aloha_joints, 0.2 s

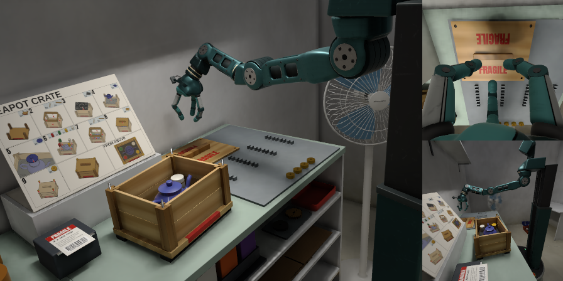R joints -5 70 36 39 -82 110, 728 128 177, 17 4 -99, -26 -96 -9, 44, tips 0 -31 153, 26 15 153, -26 15 153. Torso joints 667. Base. Camera -505 752 619, 81 -46 -37, -53 -84 -11
[-0.084, 1.222, 0.635, 0.682, -1.434, 1.924, 0.30, 0.000, -0.031, 0.153, 0.026, 0.015, 0.153, -0.026, 0.015, 0.153, 0.667, 0.000, 0.000, 0.000]

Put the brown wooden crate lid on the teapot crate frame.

[-0.084, 1.229, 0.635, 0.682, -1.440, 1.929, 0.30, 0.000, -0.031, 0.153, 0.026, 0.015, 0.153, -0.026, 0.015, 0.153, 0.639, 0.000, 0.000, 0.000]
